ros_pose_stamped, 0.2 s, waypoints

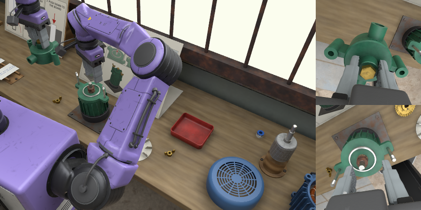R 439 42 205, 0 0 -100, -37 -93 0, 44. L 435 253 270, 0 0 -100, 0 -100 0, 31. Base. Camera -149 -490 863, 62 30 -72, 46 -89 2
right_pose: {position: {x: 0.4390, y: 0.0424, z: 0.2052}, orientation: {x: 0.982, y: -0.188, z: 0.001, w: 0.001}}
right_gripper: {position: 0.0444}
left_pose: {position: {x: 0.4353, y: 0.2525, z: 0.2697}, orientation: {x: -1.000, y: -0.001, z: 0.000, w: 0.001}}
left_gripper: {position: 0.0312}
base: {forward: 0.0000, left: 0.0000, turn_left: 0.000}

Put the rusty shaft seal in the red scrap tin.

right_pose: {position: {x: 0.4344, y: 0.0602, z: 0.1892}, orientation: {x: 0.983, y: -0.183, z: 0.005, w: 0.001}}
left_pose: {position: {x: 0.4346, y: 0.2517, z: 0.2712}, orientation: {x: -1.000, y: 0.000, z: 0.000, w: 0.000}}
left_gripper: {position: 0.0212}
